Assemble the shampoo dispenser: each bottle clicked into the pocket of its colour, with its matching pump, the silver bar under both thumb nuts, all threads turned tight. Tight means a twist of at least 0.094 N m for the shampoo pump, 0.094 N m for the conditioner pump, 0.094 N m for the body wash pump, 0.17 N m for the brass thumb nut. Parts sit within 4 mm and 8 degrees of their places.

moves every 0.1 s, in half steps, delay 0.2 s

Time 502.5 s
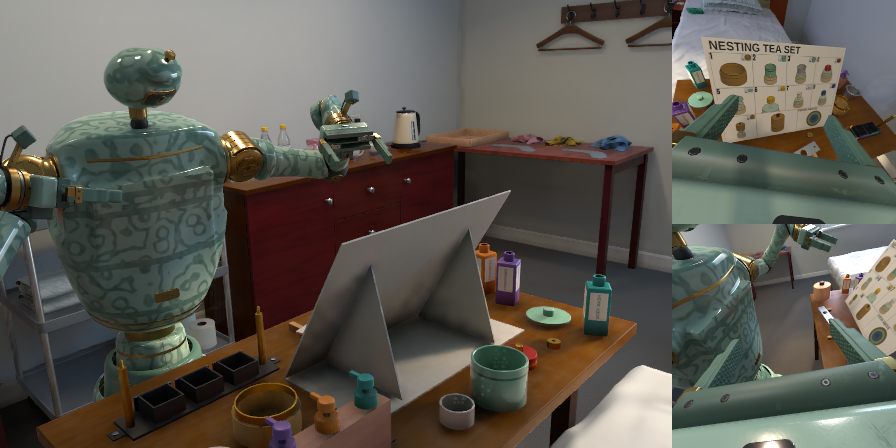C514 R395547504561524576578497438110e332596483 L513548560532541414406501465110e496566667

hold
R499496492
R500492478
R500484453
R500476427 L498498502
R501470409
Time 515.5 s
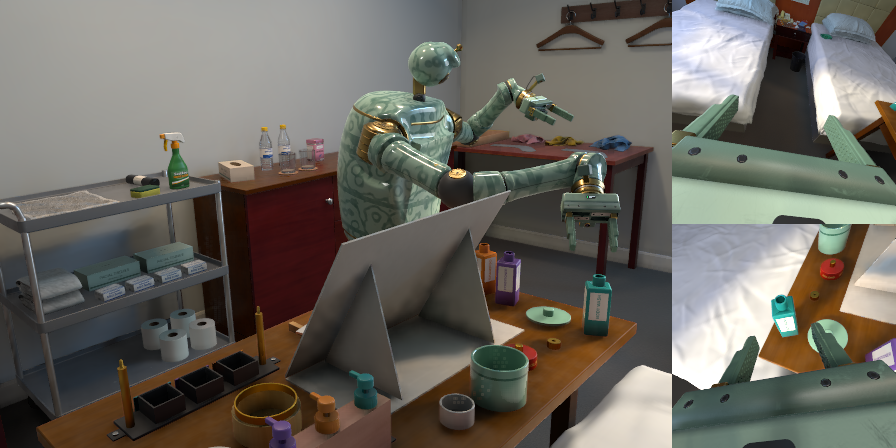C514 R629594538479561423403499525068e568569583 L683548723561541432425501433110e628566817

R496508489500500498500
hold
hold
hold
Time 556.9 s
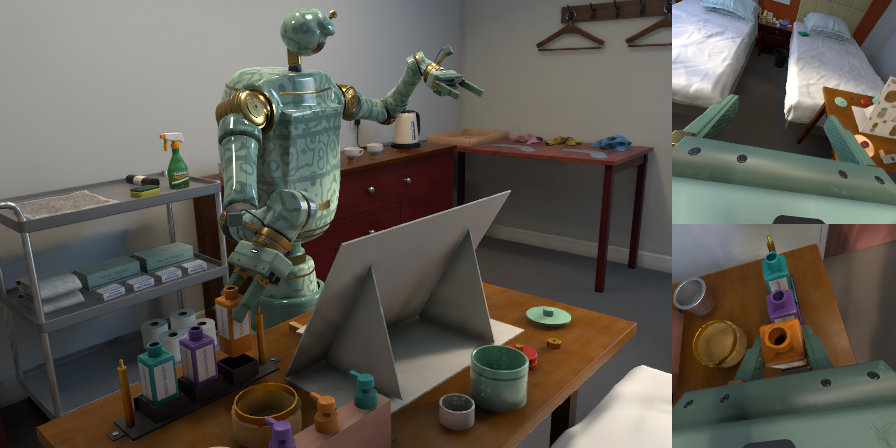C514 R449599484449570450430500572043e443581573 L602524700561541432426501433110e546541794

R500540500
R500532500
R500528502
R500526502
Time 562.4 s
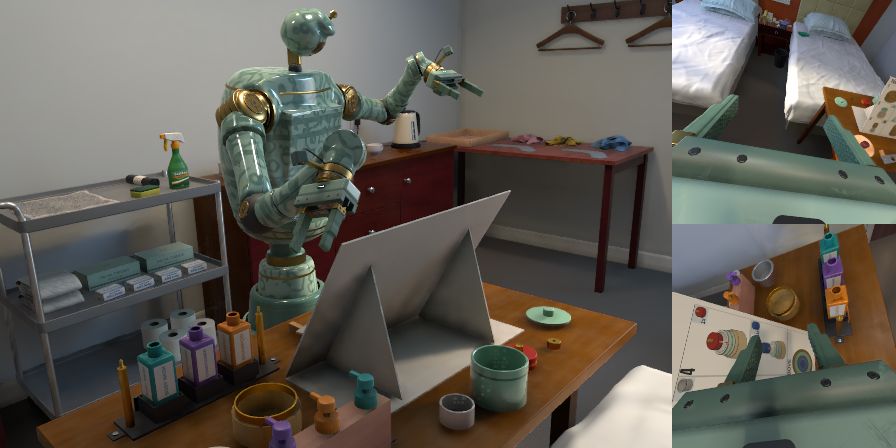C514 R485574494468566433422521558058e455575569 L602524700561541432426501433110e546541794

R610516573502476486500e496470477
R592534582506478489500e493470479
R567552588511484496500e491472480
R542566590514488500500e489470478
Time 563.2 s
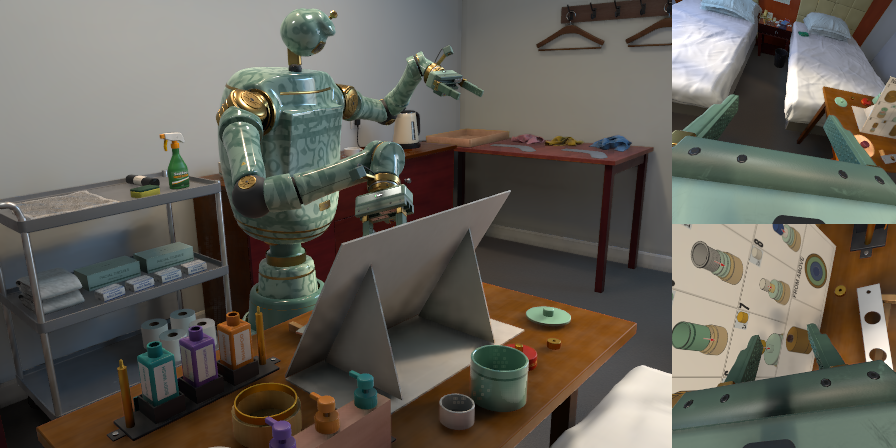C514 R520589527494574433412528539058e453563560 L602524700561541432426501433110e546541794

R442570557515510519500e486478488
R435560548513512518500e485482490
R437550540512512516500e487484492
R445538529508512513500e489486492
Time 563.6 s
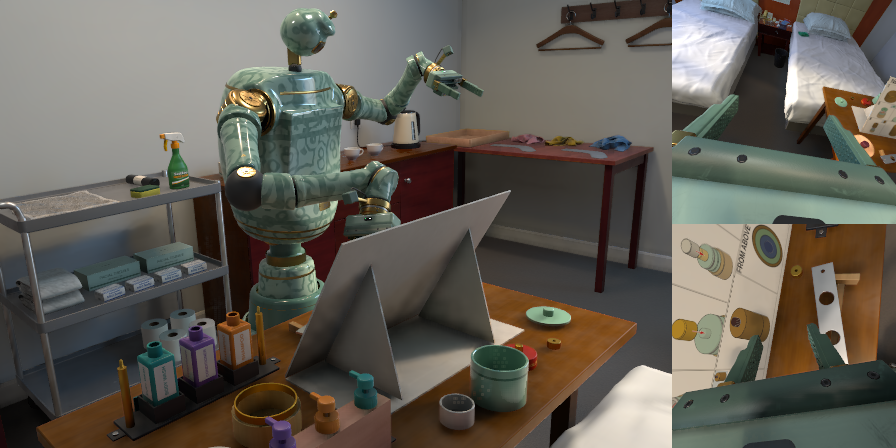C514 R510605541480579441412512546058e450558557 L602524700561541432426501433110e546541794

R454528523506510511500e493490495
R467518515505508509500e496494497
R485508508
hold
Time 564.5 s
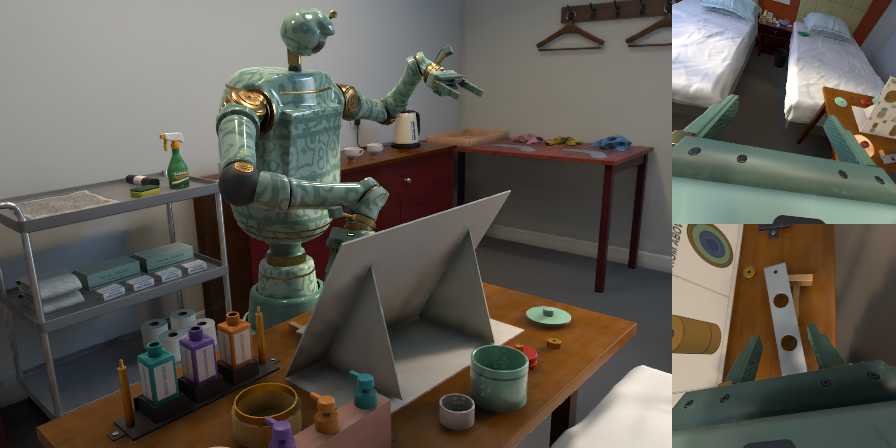C514 R497614547467579448416500554058e447555556 L602524700561541432426501433110e546541794

R485530481
R480542474
R480544472
R484536475
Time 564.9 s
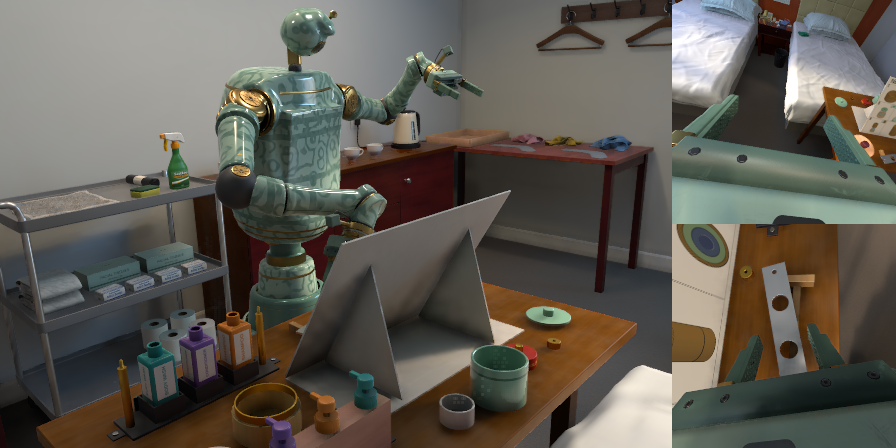C514 R495619544467579448416500554058e445557556 L602524700561541432426501433110e546541794

R489526482
R491516490
hold
hold
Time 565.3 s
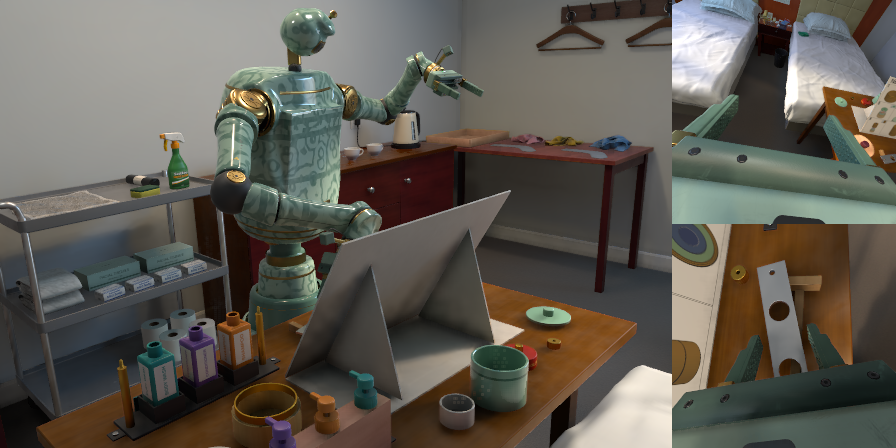C514 R492626539467579448416500554058e442560557 L602524700561541432426501433110e546541794

R500500500
R500500500500500500478
hold
hold
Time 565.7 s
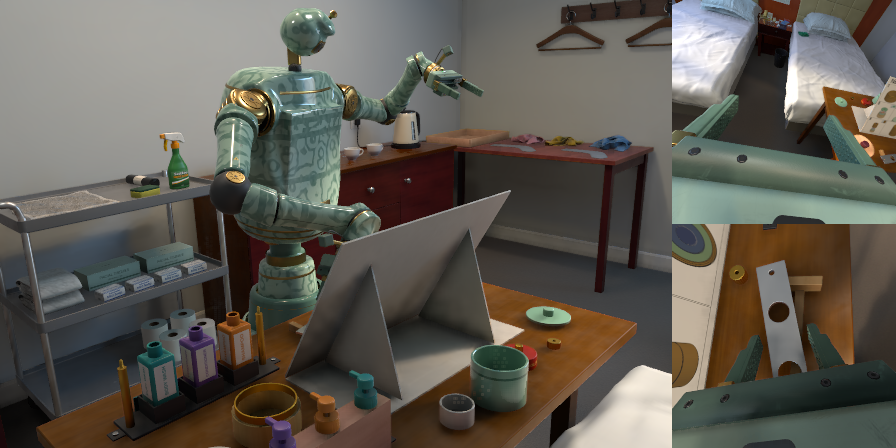C514 R492627539467579448416500554055e442560557 L602524700561541432426501433110e546541794

R500498500500500500495
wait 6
R500482502
R498464500
R493440493
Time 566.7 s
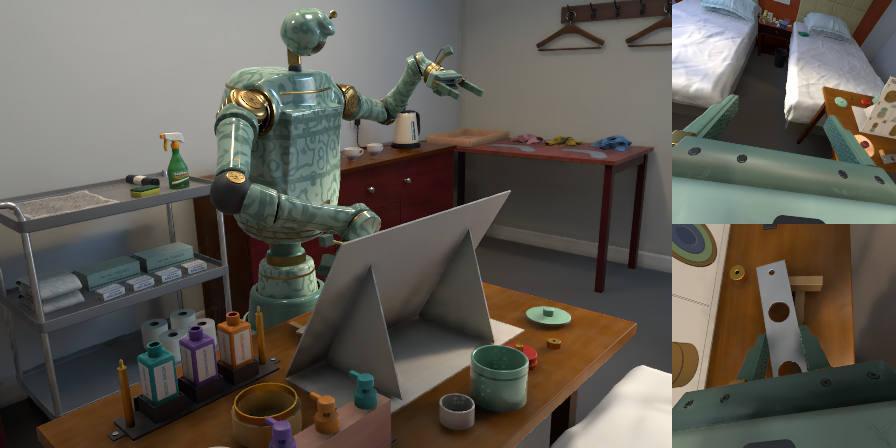C514 R492626539467579448416500554039e442560557 L602524700561541432426501433110e546541794

R484420483500502500500
R469414467500504500500
R454420448500508500500
R445424438500508500500
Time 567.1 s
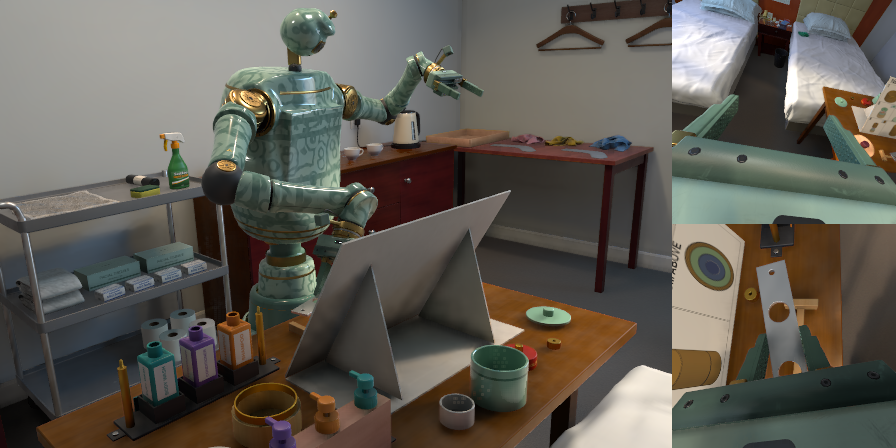C514 R490615537467579448416500554039e439554555 L602524700561541432426501433110e546541794

R444428436500506502500
R440438433500508502500
R437446429500508500500
R433460426500506500500
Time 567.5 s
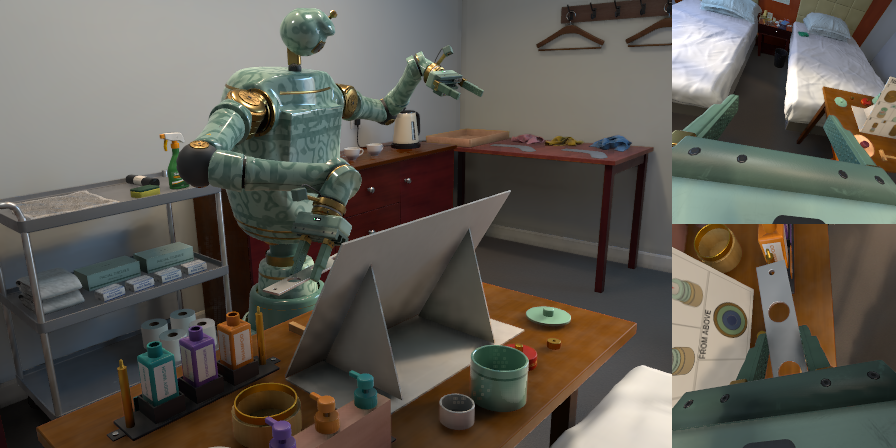C514 R478597523464579450419500559039e428543552 L602524700561541432426501433110e546541794

R430472422500506502500
R428484419500508502500
R428492417498508500500
R428498417498506500500
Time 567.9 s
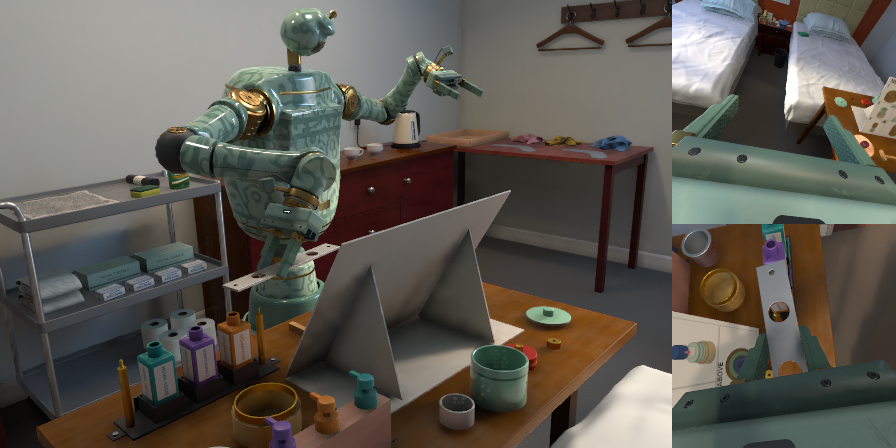C514 R464589506461579453422499563039e417536553 L602524700561541432426501433110e546541794

R428498419498506500500
R426498419500506500500
R426498419500506500500
R428498419498506500500
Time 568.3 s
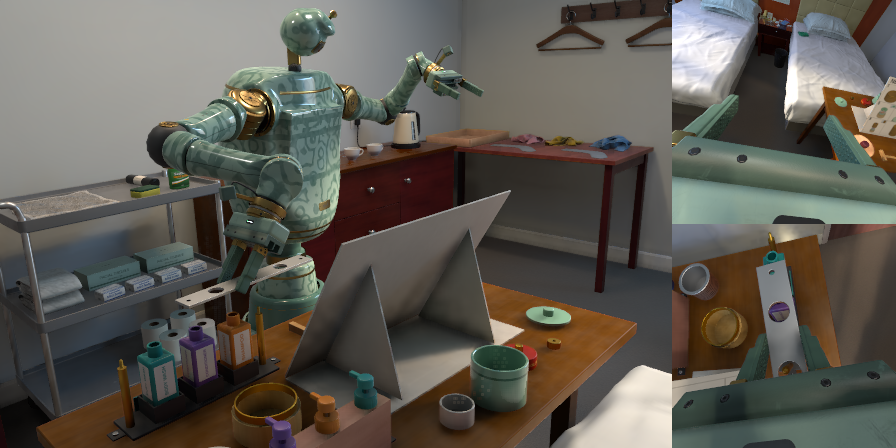C514 R448589488458579455426499567039e413533554 L602524700561541432426501433110e546541794

R432502422498506502500
R447518439
R466534460498502500500
R481534479
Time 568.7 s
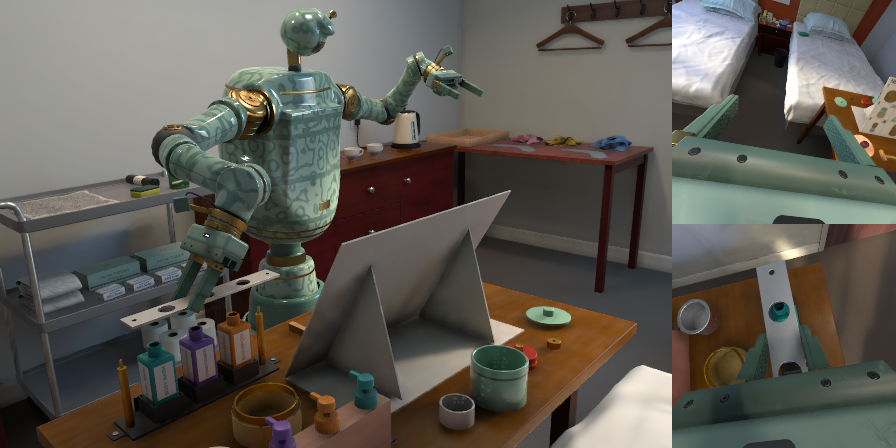C514 R433590471456579457429499571039e415535554 L602524700561541432426501433110e546541794

R495526495500500500500
R500516502
hold
hold
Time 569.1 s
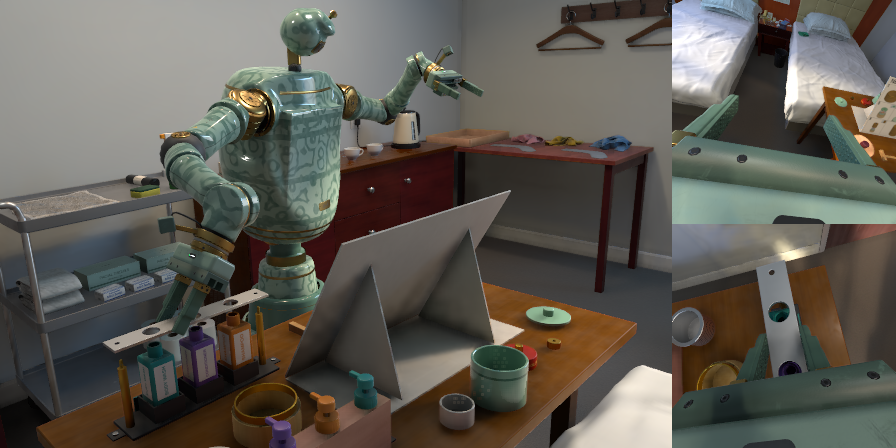C514 R429596467456578457430499571039e420538553 L602524700561541432426501433110e546541794

hold
hold
R502498500
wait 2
R500498502
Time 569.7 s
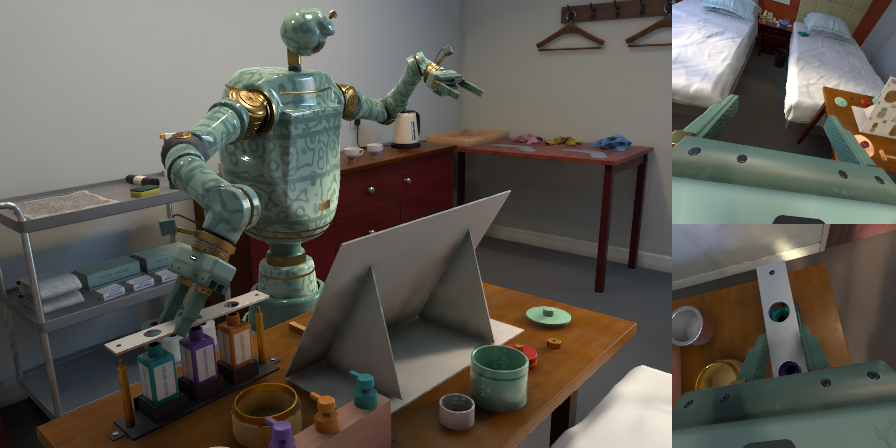C514 R430597467456579457430499571039e420539553 L602524700561541432426501433110e546541794

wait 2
R500508500
R500518500498502498500
R500520500
R500518500
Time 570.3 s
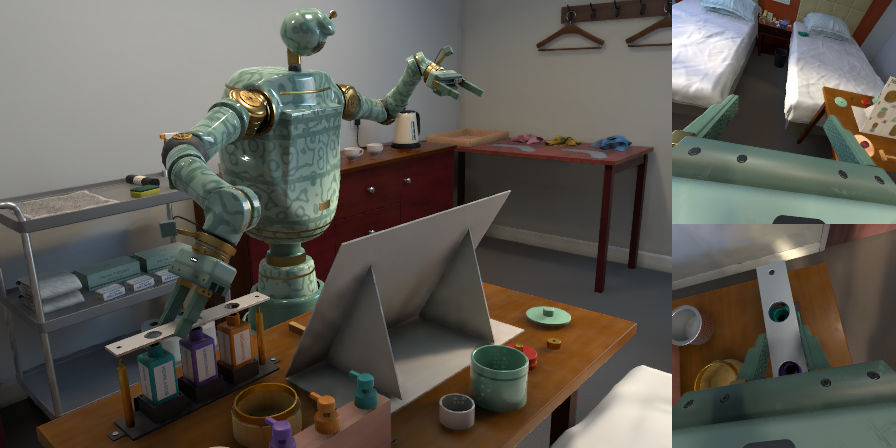C514 R430598467456579457430499571039e420539553 L602524700561541432426501433110e546541794

R500518502
R500518502
R500514500
R500510500
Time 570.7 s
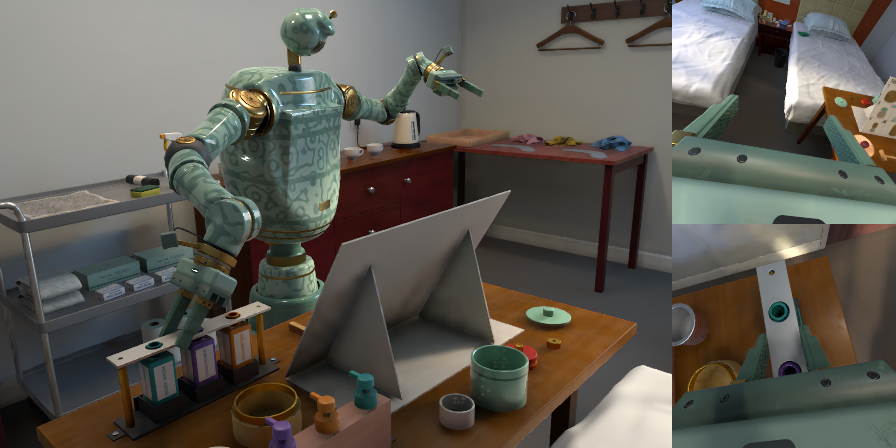C514 R430602467456579457430500572039e421541553 L602524700561541432426501433110e546541794

R500506500
hold
hold
hold
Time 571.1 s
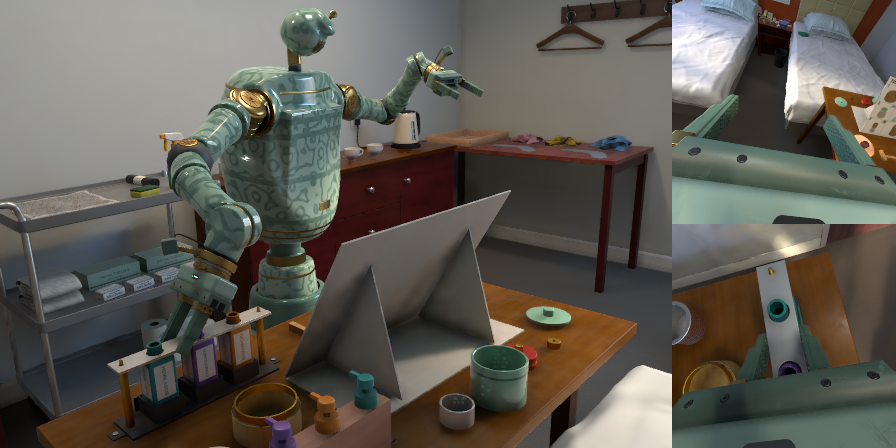C514 R430605467456579457430500572039e423542553 L602524700561541432426501433110e546541794

R500500500500500500520
hold
hold
hold
hold
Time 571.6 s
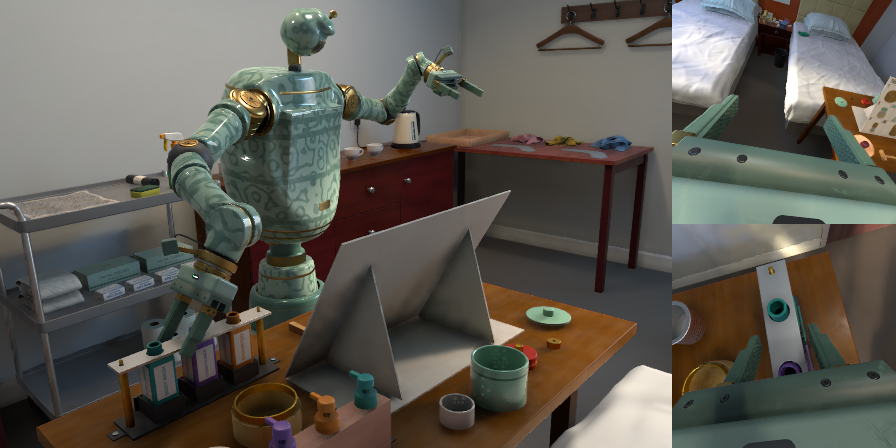C514 R430605467456579457430500572059e423542553 L602524700561541432426501433110e546541794

hold
R505488507
R514474514
R526452527
R541438537
R564442543
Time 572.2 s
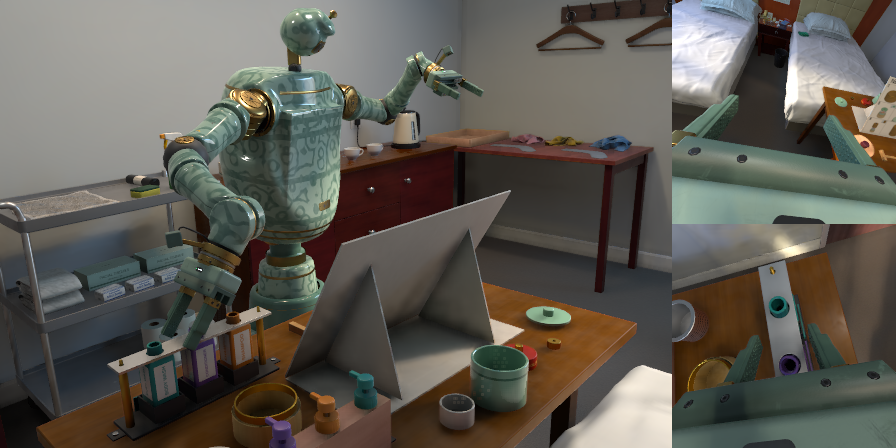C514 R431602468456579457430500572059e421541553 L602524700561541432426501433110e546541794

R584460544
R596478542e536506492
R595488538
R584490534
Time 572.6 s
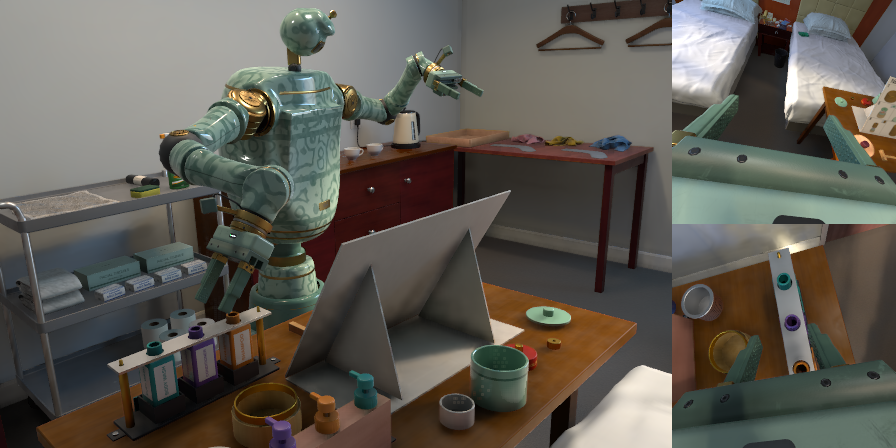C514 R447591478456579456430501572059e419538553 L602524700561541432426501433110e546541794

R570492530
R547494520
R529498511
R513498506
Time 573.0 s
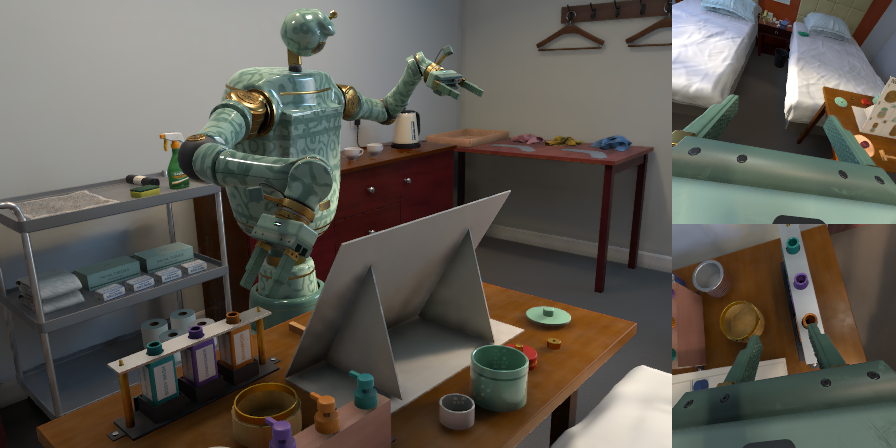C514 R463589484456579457430500572059e429540551 L602524700561541432426501433110e546541794

hold
hold
R498500500
hold
hold
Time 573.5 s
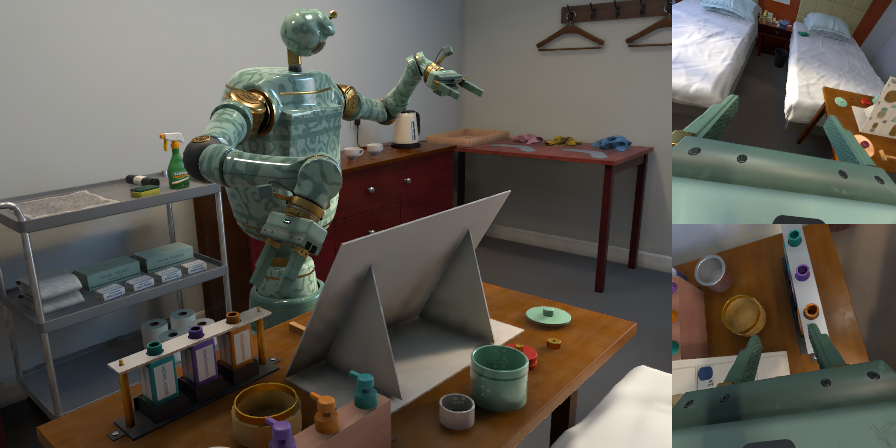C514 R466588486456579457430500572059e431541551 L602524700561541432426501433110e546541794

R498500500
hold
R498500500
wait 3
B499498501
B498496502
B497492503
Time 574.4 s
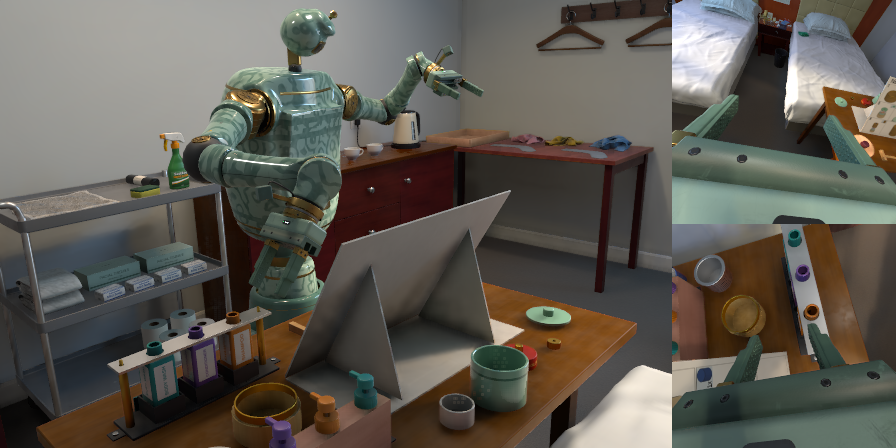C514 R466589485456579457430500572059e431541551 L602524700561541432426501433110e546541794

B496489505
B494486507
B493483508
B492479509
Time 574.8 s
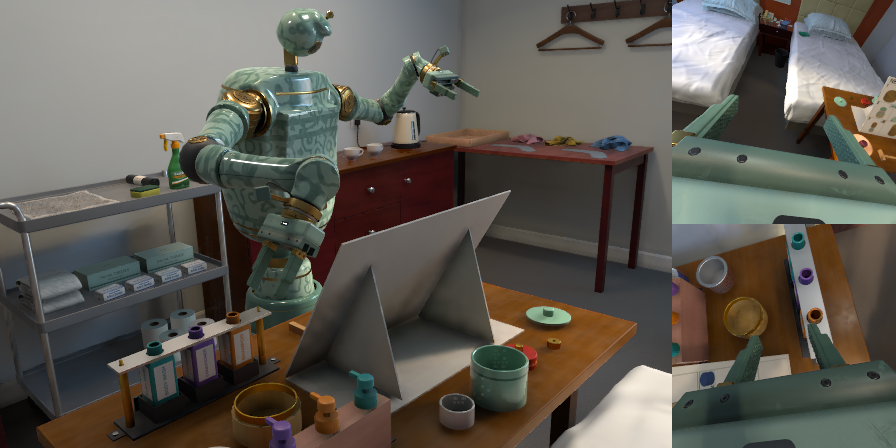C514 R466589483456579456429500571059e430541549 L598524699562541433426501432110e543541793

B491477511
B490474512
B489471513
B488469514
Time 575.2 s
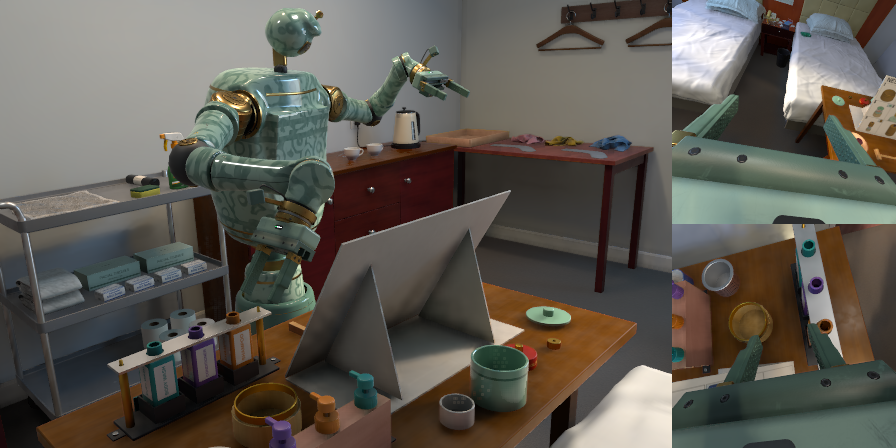C514 R464589478458579455428500569059e426541543 L591524698564541435428501431110e532541790

B486467516
B485463517
B485461518
B485459519
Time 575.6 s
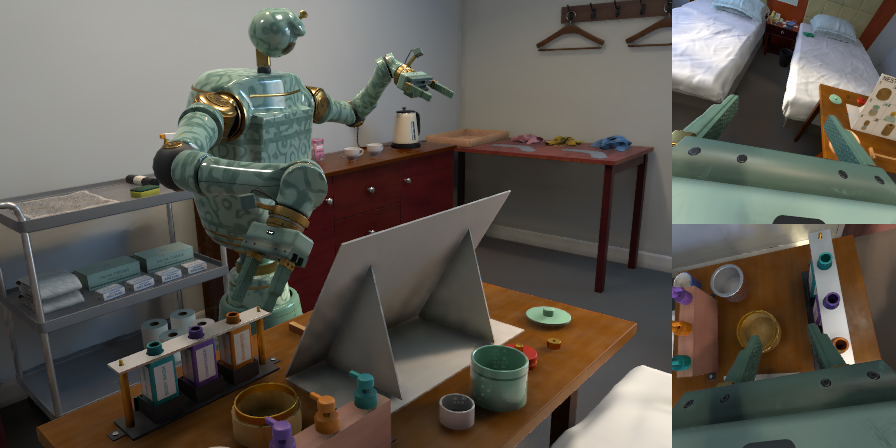C514 R461589469460579453424500565059e421541533 L578524695567541438432501427110e516541784

B484458520
B483457520
B482454521
B482453521
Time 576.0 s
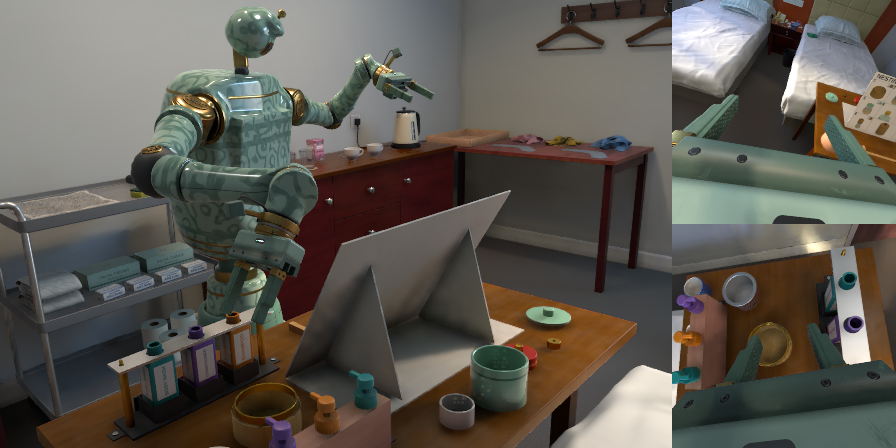C514 R459589458463579451421500561059e415541519 L562524690570541442436501423110e496541776

B481452522
B481451522
B481450523
B481450523
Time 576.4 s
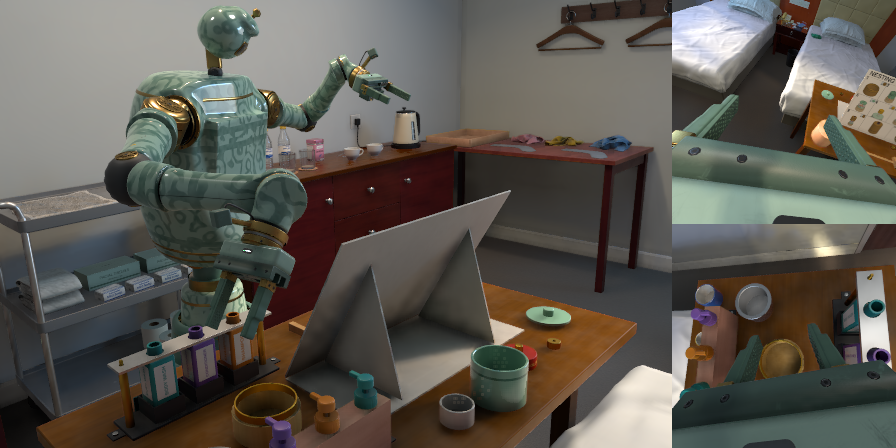C514 R456589445466579449417500556059e409541504 L544524683574541447441501419110e473541765

B481450523
B481450523
B481450523
B481451523
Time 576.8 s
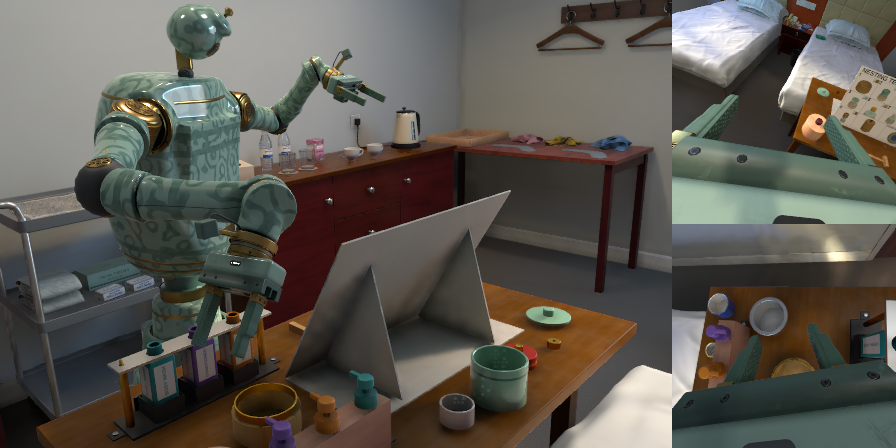C514 R455589431470579446413500550059e404541487 L526524675577541452447501415110e450541751

B481451522
B481452522
B482454521
B483454521
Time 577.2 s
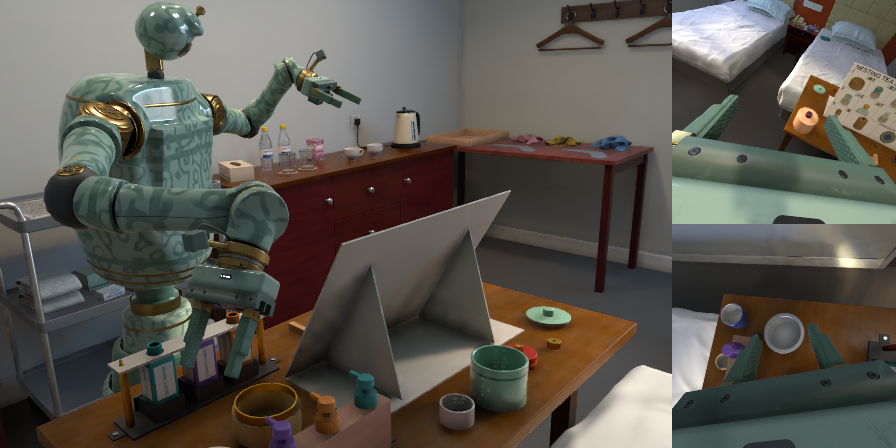C514 R454589417473579444410500544059e400541469 L508524665581541457453501412110e427541736

B483455521
B483457520
B484459519
B485461518
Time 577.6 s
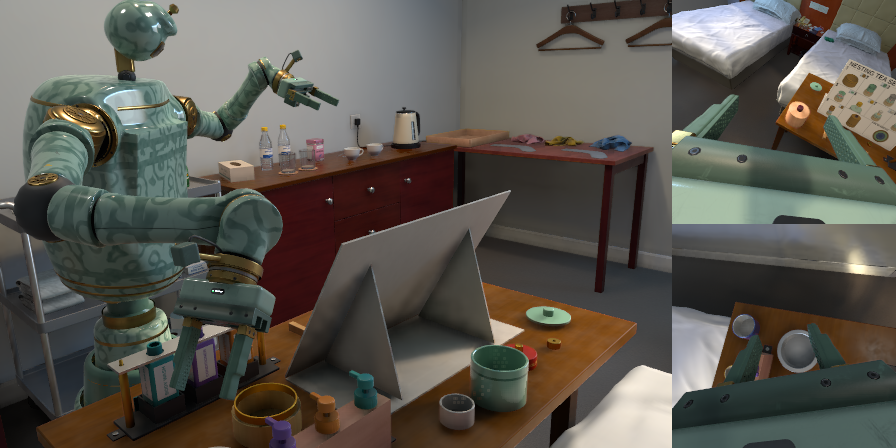C514 R455589405477579443407500538059e397541453 L493524655583541462459501409110e407541721

B486463517
B487466516
B487468514
B488471513
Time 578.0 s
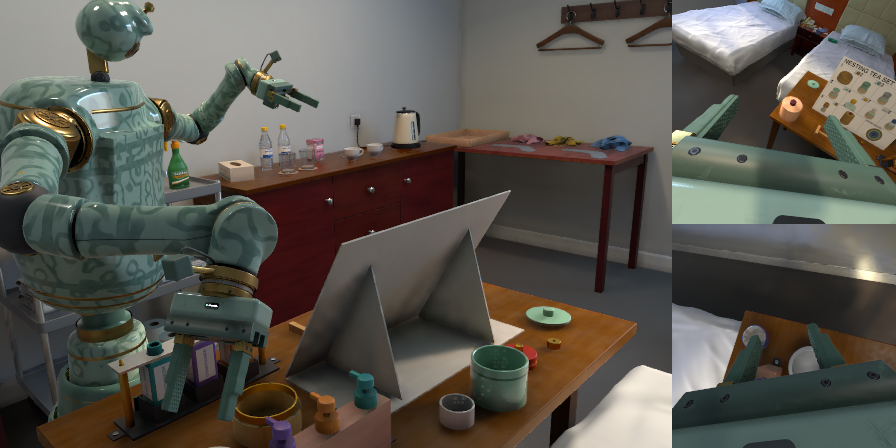C514 R456589395480579442406500533059e395541438 L482524648585541466463501407110e391541707

B490474512
B491476511
B491478510
B493482509
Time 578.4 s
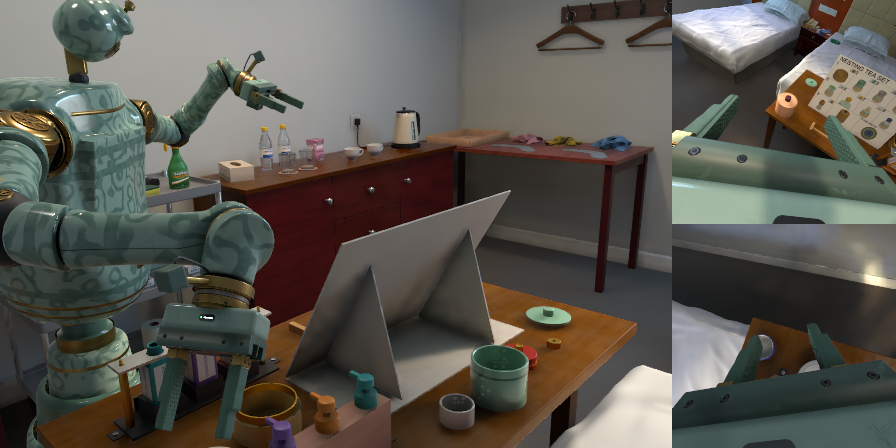C514 R457589386482579441404500529059e395541428 L472524639586541470467501406110e379541696

B494486507
B495489505
B497492504
B498494503
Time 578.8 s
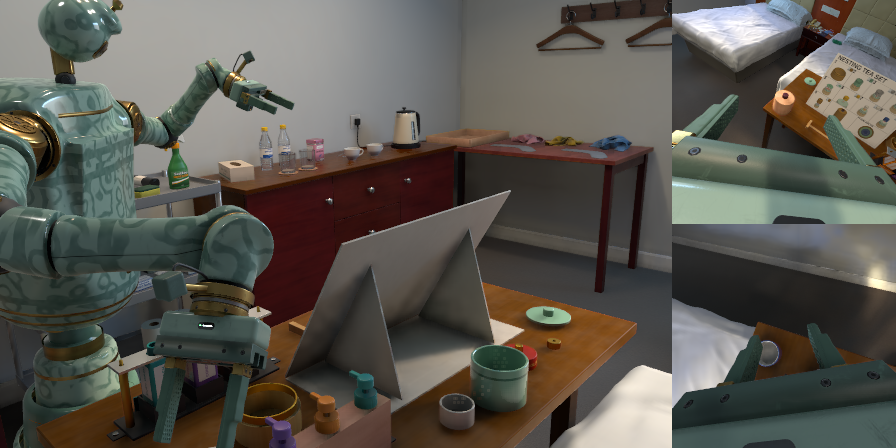C514 R458589382484579440404500527059e395541421 L467524635587541472469501405110e372541689

hold
hold
hold
hold
